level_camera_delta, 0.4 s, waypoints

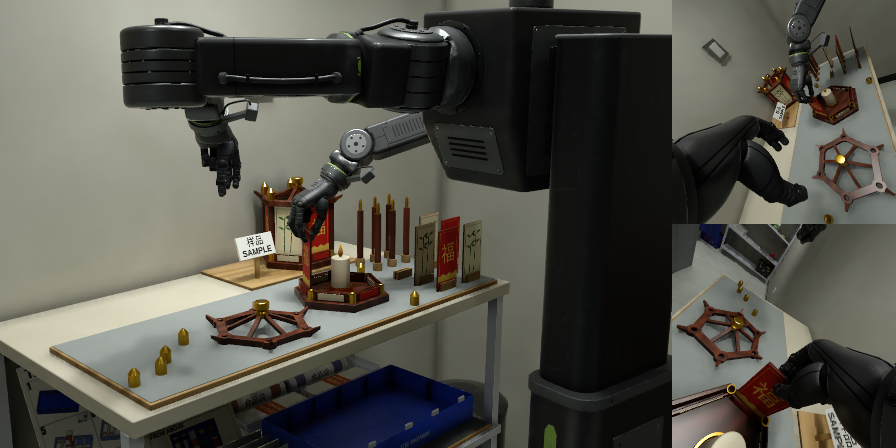R -55 362 1509, -7 100 -6, -93 -8 -35, 0, tips 14 37 103, 19 50 105, 3 48 102, -8 34 55, -18 33 50. L -183 223 1292, 0 100 0, -9 0 -100, 54, tips 12 -6 105, 20 -72 105, 5 -73 105, -8 -34 55, -18 -33 50. Base. Camera 507, 0 22 98, 100 0 0

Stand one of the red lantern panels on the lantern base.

R500500500500500500512t498491500i499504500m500506500r500500501l500499500 L500500500500500500501t500501500i500500500m500499500r500500499l500500501 B500500500
